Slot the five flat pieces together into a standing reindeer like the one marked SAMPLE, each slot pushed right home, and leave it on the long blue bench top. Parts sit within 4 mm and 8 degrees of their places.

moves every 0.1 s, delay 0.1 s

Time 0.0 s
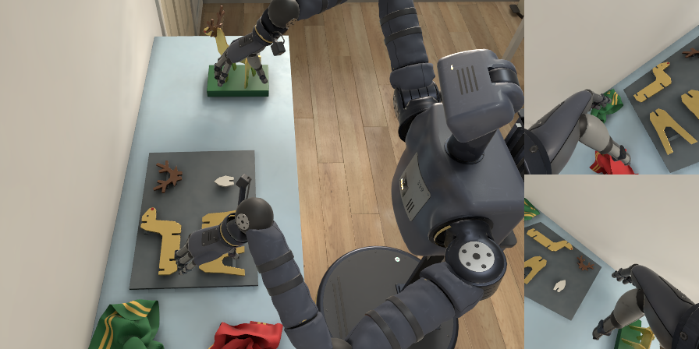C554 R485709476500600500400500495096t515488623i521606624m504606625r487607622l472604602e578661520 L469736362500600500600500505096t515512623i521394624m504394625r487393622l472396602e532723301

hold
B502500506
B506500521
B511500539
R497501497 L498501497 B515501552
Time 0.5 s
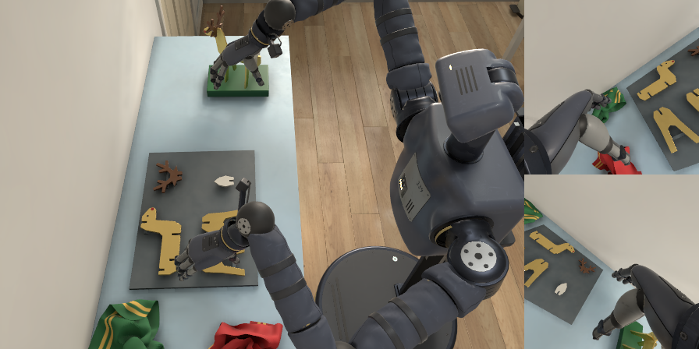C554 R481709471500600500400500491096t515488623i521606624m504606625r487607622l472604602e574661519 L469735356500600500600500509096t515512623i521394624m504394625r487393622l472396602e533723299

R497500496 B516501556
L500501497 B514501549
R502499500 L502499500 B510500535
R503499503 B505500516
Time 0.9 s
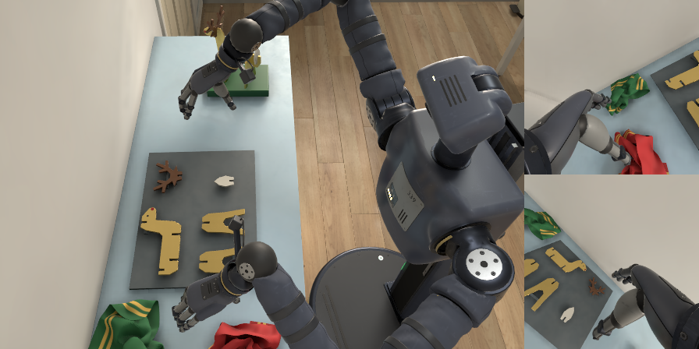C554 R464709447500600500403500476096t515488623i521606624m504606625r487607622l472604602e549661510 L471736332500600500597500524096t515512623i521394624m504394625r487393622l472396602e544723286

R503499504 L501498504
hold
hold
hold
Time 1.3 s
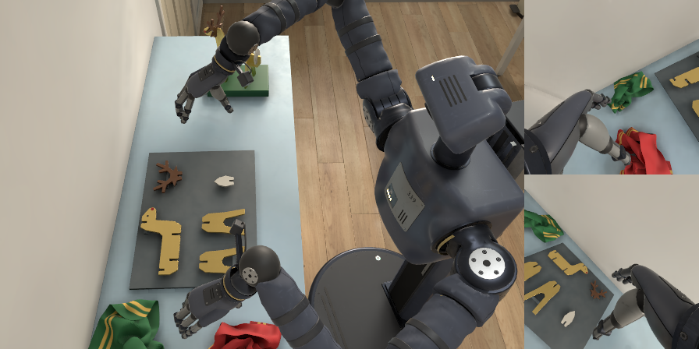C554 R464709446500600500403500475096t515488623i521606624m504606625r487607622l472604602e545661508 L471736331500600500597500525096t515512623i521394624m504394625r487393622l472396602e546723284

hold
R500500500
hold
hold
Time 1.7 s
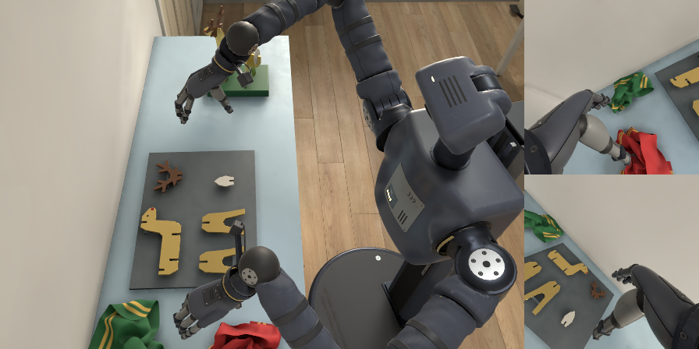C554 R464709446500600500403500475096t515488623i521606624m504606625r487607622l472604602e545661509 L471736330500600500597500525096t515512623i521394624m504394625r487393622l472396602e546723284

L500500500
R500500500 Lt500497501i500503501m500503500r500503500l500502501
R500500508 L497503506500501500500t500490501i500510501m500511500r500511500l500508504
R500499518 L492507514t500490503i500505502m500503501r500506500l500504502
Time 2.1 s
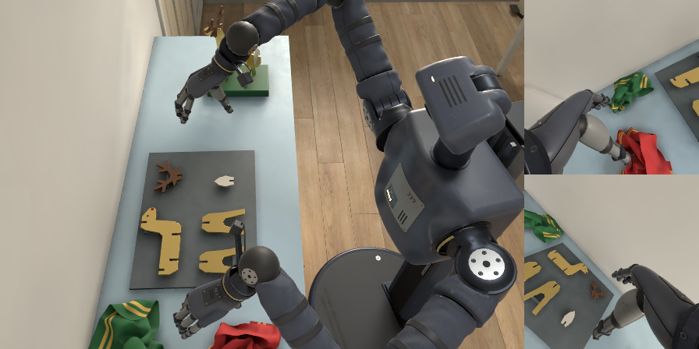C554 R464709446500600500403500475096t515488623i521606624m504606625r487607622l472604602e545661509 L471736331500600500597500525096t515511624i521396625m504395625r488395622l472397603e546723284

R501501532 L486512525500502500500t500497500i500502500m500501500r500501500l500499499
R502504544 L480516534500504500500t500498500i500501500m500501500r500503500l500500501
R504509550500499500500 L477519540500504500500t500481501i500511501m500508499l500503502
R505515551500497499500 L476520543500504500500t501463500i500517501m500512500
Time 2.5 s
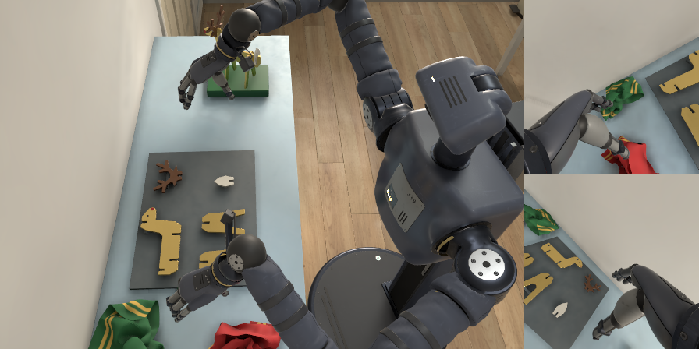C554 R464710461500600500403500475096t515488623i521606624m504606625r487607622l472604602e550670516 L464742342500600500598500521085t515503626i521405627m504401626r488402622l472400604e540725291

R507525545499493497500 L475521544500505501500t500506498i500491498m500501500l500497498
R508535536498488496500 L475521543500505501500t500515498i500486497m500498500l501501501e483503535
R505542519497482497500 L475522543500504501500e484501537
R501544501497478498500 L474521543500504501500i500496498l500502501
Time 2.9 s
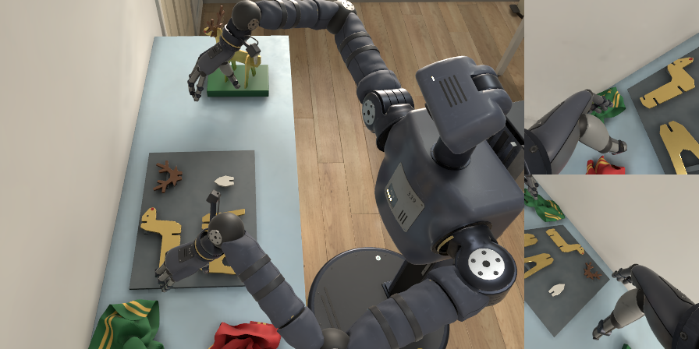C554 R467722479503600497408502462096t515488623i521606624m504606625r487607622l472604602e553696527 L453751361501600500599499514079t515498625i521403627m504405625r488404622l472402606e532727306

R499540485499475498500 L474521542500505501500i500502499
R499532475499474500500 L476521541500505501500e488495542
R498523469500476502500 L478521540500504501500t500493501i500502501m500503500e489486542
R495519464500476503500 L477522539501504501500t500500499i500501500m500501500e491482543
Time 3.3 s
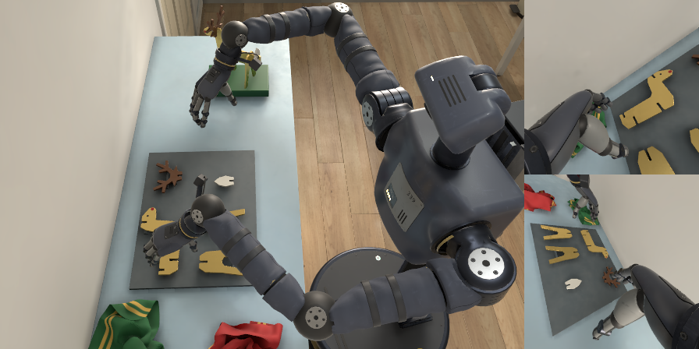C554 R467738472506600496428502430096t515488623i521606624m504606625r487607622l472604602e552698527 L443760380501600499600499507082t515502625i521404626m504405625r488404622l472404606e526726325

R493514464500477503500 L480525533501503501500t500494500i500504500m500502500e495486539
R495510466500480503500 L486528522500502501500t500504499i500501499m500498500e498494532
R497505472500485503500 L492524510e501501519
R499501480500489503500 L497518502
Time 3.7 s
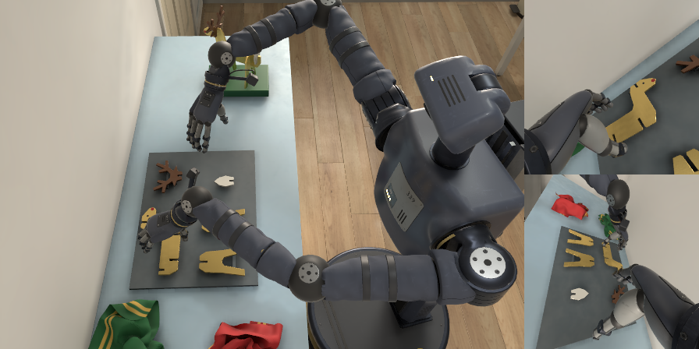C554 R465744458503600499454501411096t515488623i521606624m504606625r487607622l472604602e541685519 L435772392501600499600499503078t515499625i521406626m504405625r488404622l472404606e524721342

R500500488500494502500 L500510499
hold
hold
hold
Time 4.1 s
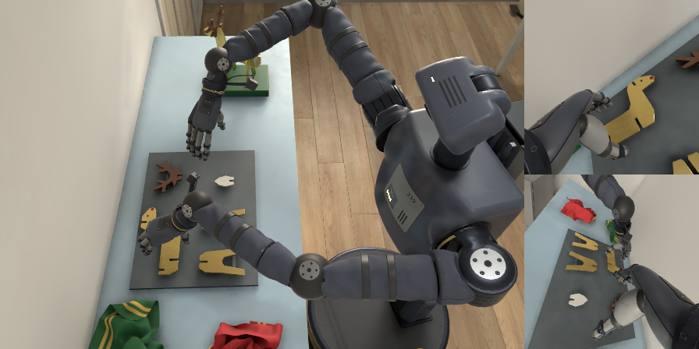C554 R464744454501600500461500408096t515488623i521606624m504606625r487607622l472604602e538683517 L435775392500600500600500503082t515502624i521405625m504404625r488404622l472404606e524722344

hold
hold
L500501500
hold
hold
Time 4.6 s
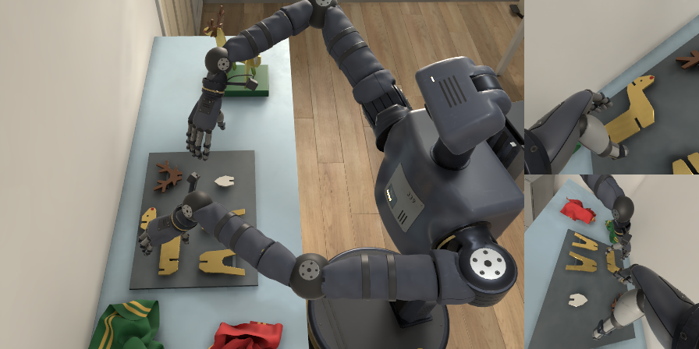C554 R464744454501600499460500408096t515488623i521606624m504606625r487607622l472604602e538683517 L435776392500600500600500503082t515502624i521405625m504404625r488404622l472404606e524722344

hold
L501505500t500494500i500506500m500505500r500505500l500504502
L502511500
L501515500t500494500i500506500m500505500r500505500
L500514500t500494500i500506500m500505500r500505500l500504501
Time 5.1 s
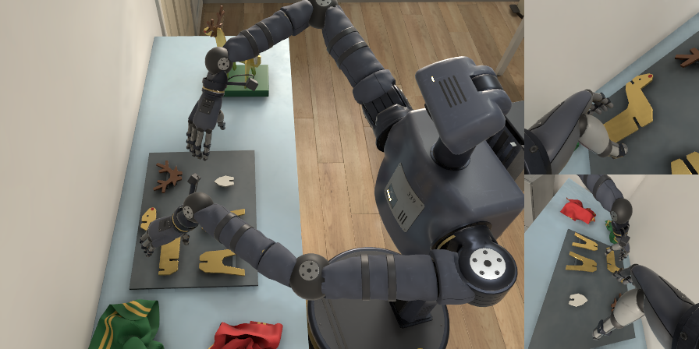C554 R464744454501600499460500408096t515488623i521606624m504606625r487607622l472604602e538683517 L435778393500600500600500503074t515498624i521410625m504408625r488408622l472407608e524724344

L500512500t500494500i500506500m500505500r500505500l500505501
L501509500t500495500i500505500m500505500r500505500l500507501
Lt500495500i500505500m500505500r500505500l500506500
Lt500495500i500505500m500505500r500505500l500505500
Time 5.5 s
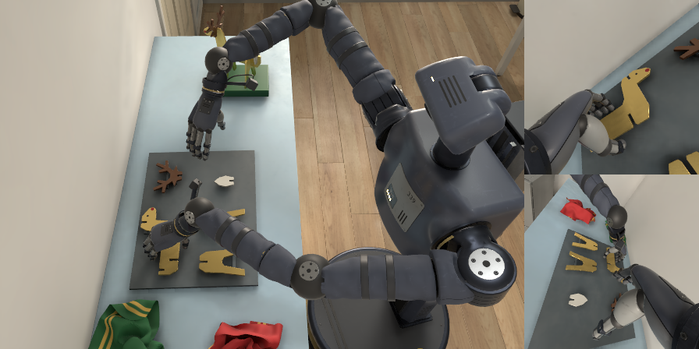C554 R464744454501600499460500408096t515488623i521606624m504606625r487607622l472604602e538683517 L435783393500600500600500503061t515491624i521416625m504414625r488414622l472413609e525726346

Li500505500m500505500r500505500l500505500
Lt500496500i500505500m500505500r500505500l500506500
Lt500496500i500505500m500505500r500505500l500505500
Lt500496500i500505500m500505500r500505500l500505500
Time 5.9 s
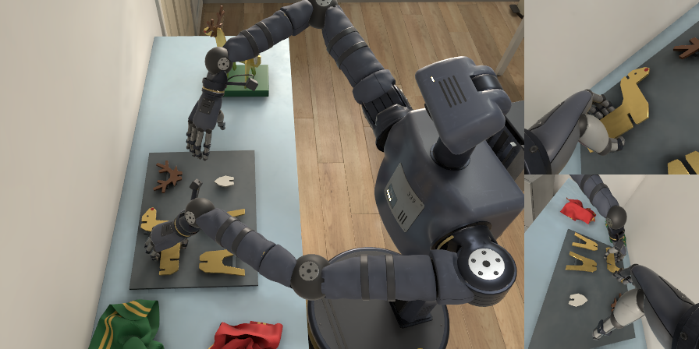C554 R464744454501600499460500408096t515488623i521606624m504606625r487607622l472604602e538683517 L435784393500600500600500503050t515486624i521422625m504420625r488420622l472420609e525726346

Lt500501500i500499500m500505500r500505500l500505500
Lm500505500r500505500l500505500
Lt500494500i500503500m500501500r500505500l500502500
Lt500482498i500509499m500502499r500503500
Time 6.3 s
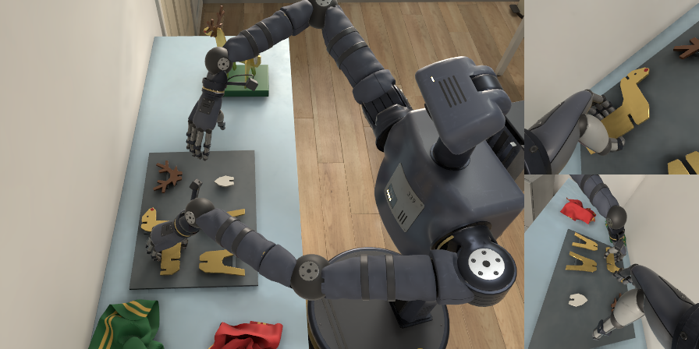C554 R464744454501600499460500408096t515488623i521606624m504606625r487607622l472604602e538683517 L435784393500600500600500503049t515487624i521423625m504425626r488425622l472427609e525726346

Lt501472495i500514498m500504499
Lt501472494i500513497m500506498r500503499
Lt501472493i500515497m500508498r500504499l500502500
Li500516497
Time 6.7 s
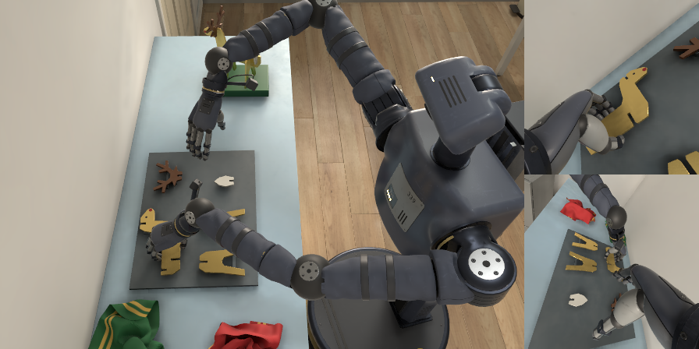C554 R464744454501600499460500408096t515488623i521606624m504606625r487607622l472604602e538683517 L435784393500600500600500503045t516484624i521424625m504424625r487426622l472427609e525726346

hold
Lt500473494
Rt500504501i500496501m500496500r500496500l500497502 L500498499
Rm500495500r500495500 L500491499
Ri500494501m500495500r500495500l500497502 L501481500500501500500
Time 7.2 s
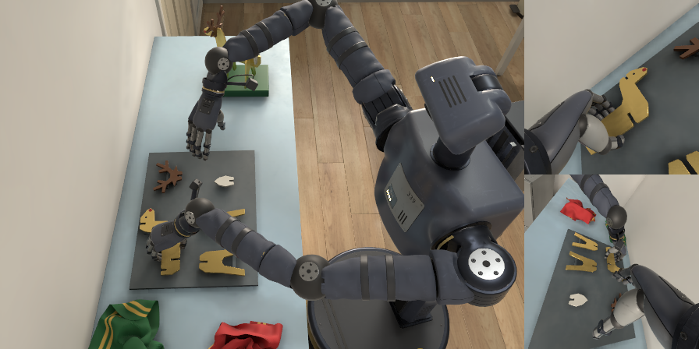C554 R464744454501600499460500408096t515490624i521603625m504604625r488604622l472603603e538683517 L435783392500600500600500503044t516484624i521424625m504425625r487426622l472429609e525726345

Rt500503501i500498501m500499500r500496500l500497502 L508470503496506500500
R501500502t500510502i500496501m500499500 L517464505491512500500e495480485
R501500509500501501500t500503500i500499500m500498500 L525465507487517500500e496477483
R502501518500502502500t500508501i500496500m500497500 L531470509484520501500
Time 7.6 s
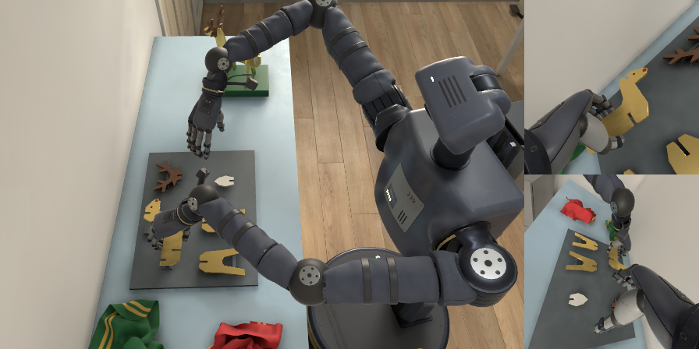C554 R464744454501600499460500408088t515497625i521598626m504601625r488600622l472599605e538684517 L440770394499600491600500491044t516484624i521424625m504425625r487426622l472429609e524721340

R505505529501504504500t500516501i500492501m500494500 L534473510482523503500
R507510538500505505500t500497499i500501499m500499500 L535475510482523505500
R510519537499505505500 L535478509483522506500
R512528529498503504500e516542511 L533481509484522506500e501479488
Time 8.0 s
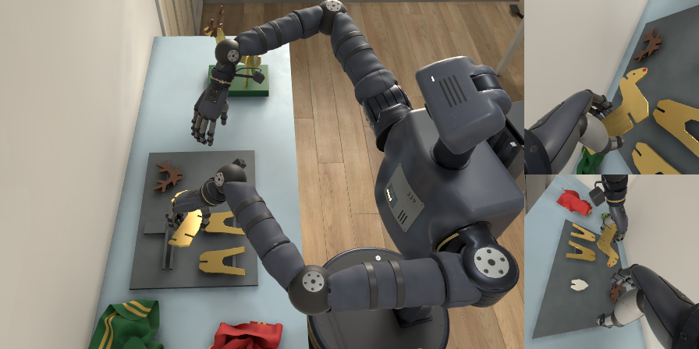C554 R466747468494600499455497411078t515503626i521595626m504597625r488599622l472599605e546694524 L454758397486594468591500459044t516484624i521424625m504425625r487426622l472429609e523712333

R511537512497500502500e514478502 L533483508484522508500
R512546499496498501500i500501500e507475500 L534485506484522510500e501486490
R511544492496497499500e500492499 L529489504487518509500e501498491
R505524485497496498500 L520493505491513507500e501502493
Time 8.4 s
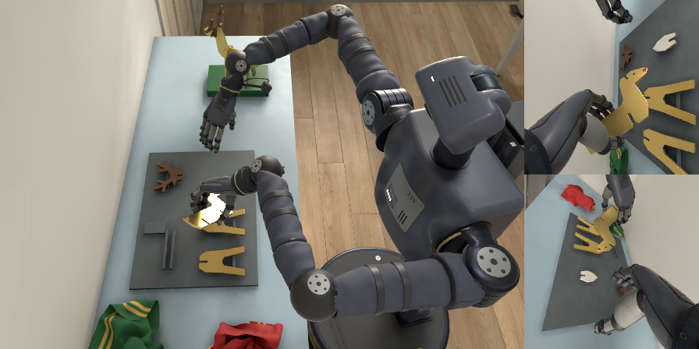C554 R471763470493600494456492411088t515495624i521599625m504599625r488599622l472599605e552700527 L467751400461581455574498433044t516484624i521424625m504425625r487426622l472429609e524704327

R501512484498496498500e498573499 L514495504494509506500e500501496
R500509484498497499500 L513496503494509505500e501496495
R499508480499496499500 L515496503494509506500e501493496
R500507471499493498500 L521496503492513510500e502490493
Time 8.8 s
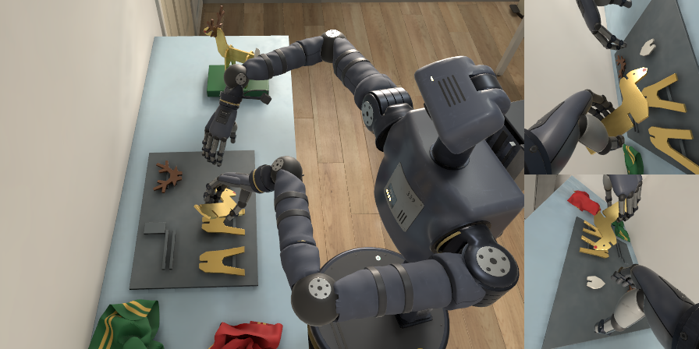C554 R471768463495599491461489409088t515495624i521599625m504599625r488599622l472599605e551721526 L473748402447572455563497422044t516484624i521424625m504425625r487426622l472429609e524704325

R498506457499490498500 L529496504490519515500t499473494i499516497r501504499
R496503450500488498500 L533497505489521518500
R496499448501488499500 L533499504490521519500
R498498449502488499500 L532501503491522520500
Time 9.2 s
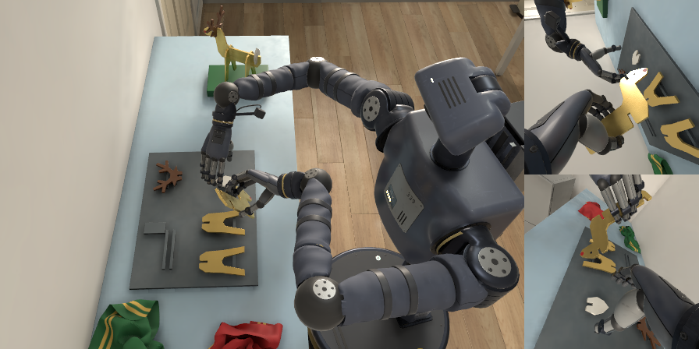C554 R470770445500599490475490404088t515495624i521599625m504599625r488599622l472599605e540738517 L485746404421550464540497408044t515484624i520425625m504425625r488425622l472429609e525700322

R498497449502488499500 L532503504493522522500
R498496449503487500500 L531504503495521522500
R499497451505487501500 L530504503496521522500e502517485
R500503459505490502500e483500478 L528503503498520521500e505532478
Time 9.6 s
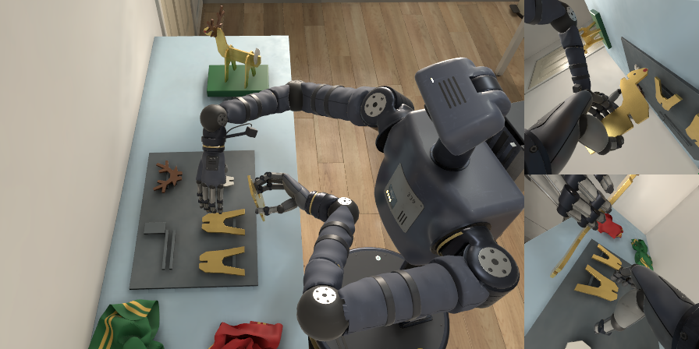C554 R469769423502600495494495400088t515495624i521599625m504599625r488599622l472599605e524746501 L498746406402518490509495401044t515484624i520425625m504425625r488425622l472429609e526702318

R500512470504493502500e486505477 L525503503500518520500e509539474
R500517484502496501500 L519503502501514515500e511535476
R500516495 L513501502501510511500e508520483
R500510501 L506500502500506506500e505509492
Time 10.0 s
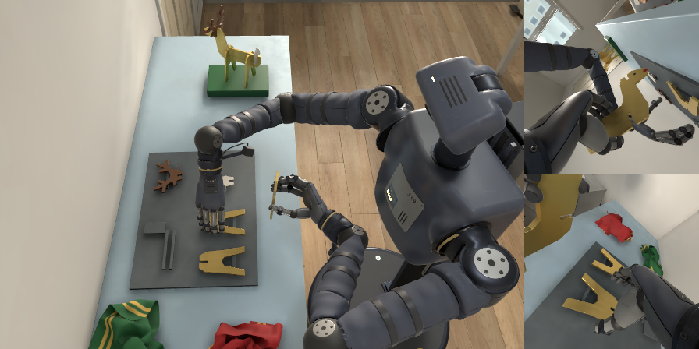C554 R469774412500600500504500400088t515495624i521599625m504599625r488599622l472599605e517748490 L508746408401492514487495401044t515484624i520425625m504425625r488425622l472429609e529716308

R501504501500500500500 L502500501e502502497
hold
hold
hold
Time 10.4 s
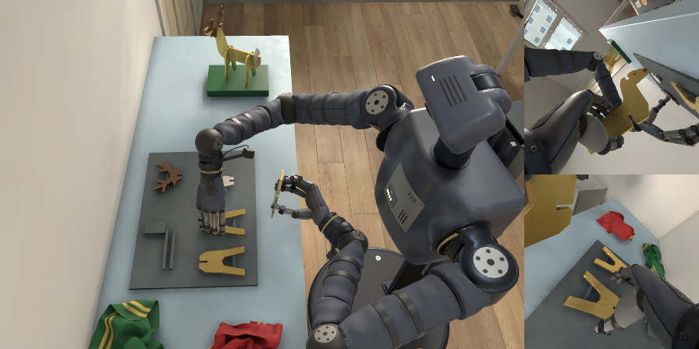C554 R469776412500600500504500400088t515495624i521599625m504599625r488599622l472599605e518749490 L509746409402489517483494402044t515484624i520425625m504425625r488425622l472429609e531718306

hold
hold
R500505500t500506500i500494500m500495500r500495500l500498501
R499511500
R499515500t500506500i500495500m500495500r500495500l500498501
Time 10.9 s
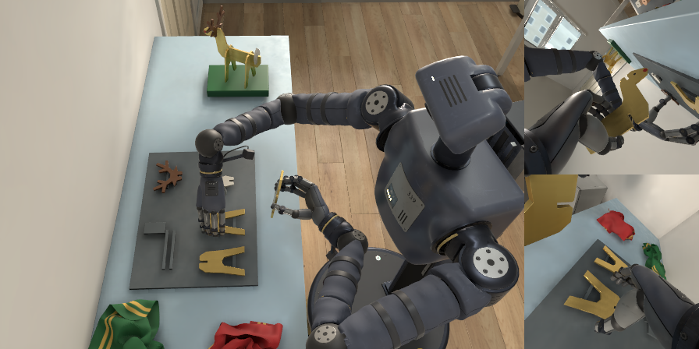C554 R469776412500600500503500400086t515496624i521598625m504598625r488598622l472599605e518749490 L509746409402489517483494402044t515484624i520425625m504425625r488425622l472429609e531718306

R500515500500500501500t500506500i500495500m500495500r500495500l500497501
R500512500t500506500i500494500m500495500r500495500
R500508500t500506500m500495500r500495500l500498501
R500504500t500505500i500495500m500495500r500495500l501495502
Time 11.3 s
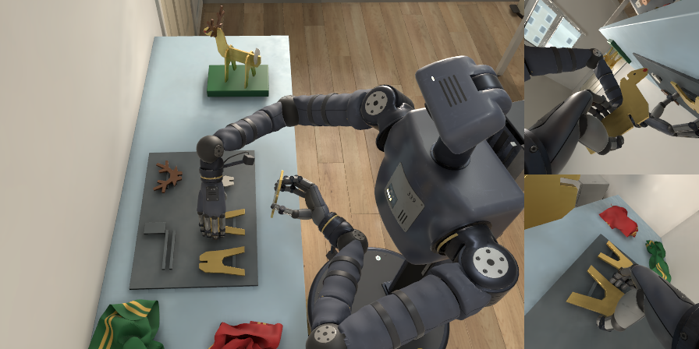C554 R469783412500600500503500400069t515506624i521588625m504590625r488590622l472595607e520751490 L509746409402489517483494402044t515484624i520425625m504425625r488425622l472429609e531718306

Rt500505500i500494500m500495500r500495500l501489502 Lt501472494r500504499
Rt500505500m500495500r500495500l500496501
Rt500499500i500500501m500495500r500495500l500494500
Rt500501500i500499500m499500500r500495500l500495500
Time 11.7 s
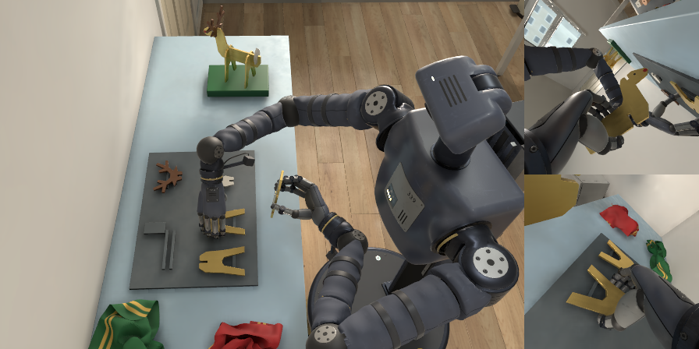C554 R469784412500600500503500400062t515508624i521585625m504585625r488584622l473587609e520752490 L509746409402489517483494402044t515484624i520425625m504425625r488425622l472429609e531718306

Rt500505500i500497500
Rt500507500m500501500r500499500l500498500
Rm501499500
hold
Rt499505500m500499500
hold
